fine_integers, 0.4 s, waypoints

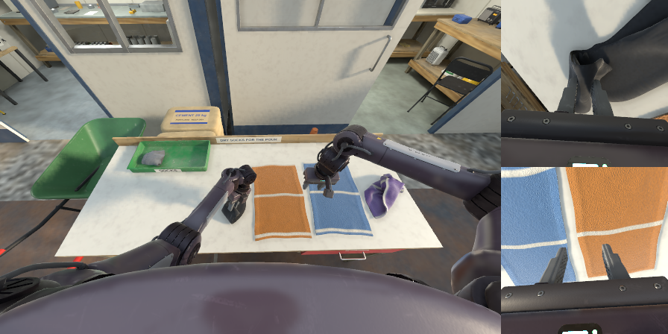R 462 -256 1030, 9 0 -100, 4 100 1, 50. L 438 84 876, -30 33 -89, 59 -67 -45, 20. Base. Head 0 54. Camera 130 -2 1639, 58 0 -81, 0 -100 0
46207,-25601,103039,613,30498,84,4951,43790,8404,87577,-25210,-9588,2298,1970,0,0,0,-9,9485

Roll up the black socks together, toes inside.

46185,-25589,103049,615,30496,74,4951,43059,9136,89601,-28052,-10169,919,1968,-1,5,-1,-5,9486
